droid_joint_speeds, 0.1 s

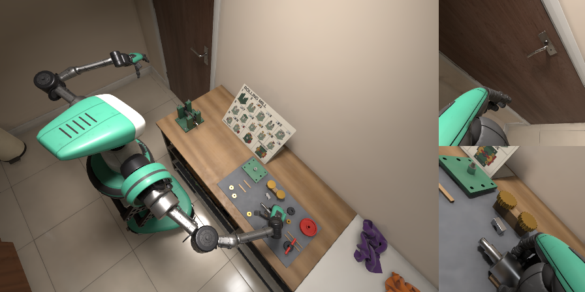R joints 37 81 -46 58 121 -52 -55, 451 -629 30, -1 2 -100, 97 26 0, 37, tips 16 23 124, 20 77 125, 4 73 125, -12 70 122, -28 71 109. L joints 77 116 -62 131 66 -63 54, 384 485 258, 18 11 -98, -85 -48 -21, 96, tips 15 12 123, 21 -106 124, 4 -106 125, -13 -107 122, -28 -104 102. Torso joints 306. Base. Camera 46 -538 1187, 35 31 -88, 76 -64 7

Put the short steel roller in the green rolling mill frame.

[0.00, 0.00, 0.00, 0.00, 0.00, 0.00, 0.00, 0.77, 0.000, 0.000, 0.000, 0.000, 0.000, 0.000, 0.000, 0.000, 0.000, -0.002, -0.010, -0.001, 0.000, 0.000, 0.000, 0.00, 0.00, 0.00, 0.00, 0.00, 0.00, 0.00, 0.00, 0.000, 0.000, 0.000, 0.000, 0.000, 0.000, 0.000, 0.000, 0.000, 0.000, 0.000, 0.000, 0.000, 0.000, 0.000, 0.000, 0.000, 0.000, 0.00]
